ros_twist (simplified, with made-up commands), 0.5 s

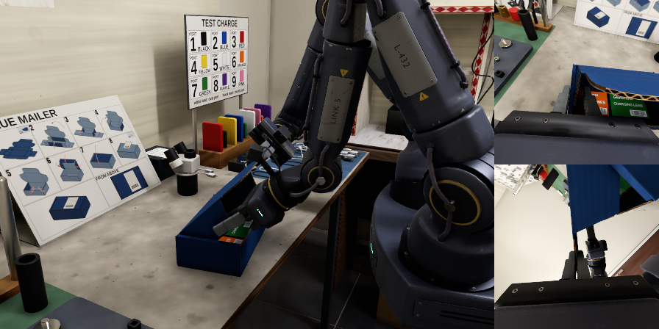R 435 -30 188, 15 98 -14, -71 1 -71, 2. L 459 137 104, 80 -1 -61, 0 -100 1, 24. Base. Camera 233 802 469, 25 -91 -33, -96 -27 1

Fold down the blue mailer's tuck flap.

right_twist: {linear: {x: 0.000, y: -0.001, z: 0.000}, angular: {x: 0.00, y: 0.00, z: 0.00}}
right_gripper: {position: 0.000}
left_twist: {linear: {x: -0.082, y: 0.059, z: 0.068}, angular: {x: 0.03, y: 0.26, z: 0.00}}
left_gripper: {position: 0.024}
cmd_vel: {linear: {x: 0.000, y: 0.000}, angular: {z: 0.000}}
